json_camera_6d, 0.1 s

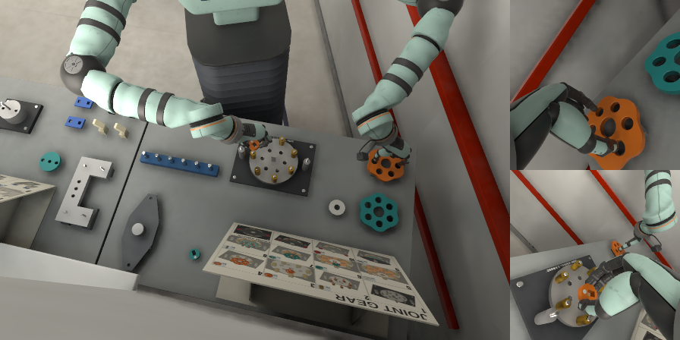R -2 -68 902, 3 36 93, 99 -16 3, 21, tips 12 22 104, 21 55 105, 5 55 105. L 362 -25 943, 2 36 93, -97 -20 10, 34, tips 13 -7 105, 13 -71 106, 5 -36 62. Base. Camera 924, -3 -36 -93
{"right": {"position": [-0.002, -0.068, 0.902], "rotation": [-0.165, -0.919, 0.357, 0.986, -0.164, 0.032], "gripper": 0.021, "thumb": [0.012, 0.022, 0.104], "index": [0.021, 0.055, 0.105], "middle": [0.005, 0.055, 0.105]}, "left": {"position": [0.362, -0.025, 0.943], "rotation": [-0.221, 0.912, -0.346, -0.975, -0.198, 0.102], "gripper": 0.034, "thumb": [0.013, -0.007, 0.105], "index": [0.013, -0.071, 0.106], "middle": [0.005, -0.036, 0.062]}, "base": [0.000, 0.000, 0.000]}

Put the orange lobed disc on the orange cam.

{"right": {"position": [0.014, -0.064, 0.900], "rotation": [-0.317, -0.883, 0.346, 0.948, -0.306, 0.089], "gripper": 0.006, "thumb": [0.014, 0.040, 0.099], "index": [0.019, 0.046, 0.102], "middle": [0.005, 0.046, 0.102]}, "left": {"position": [0.362, -0.025, 0.943], "rotation": [-0.221, 0.912, -0.345, -0.975, -0.198, 0.102], "gripper": 0.034, "thumb": [0.013, -0.007, 0.105], "index": [0.013, -0.071, 0.106], "middle": [0.005, -0.036, 0.062]}, "base": [0.000, 0.000, 0.000]}
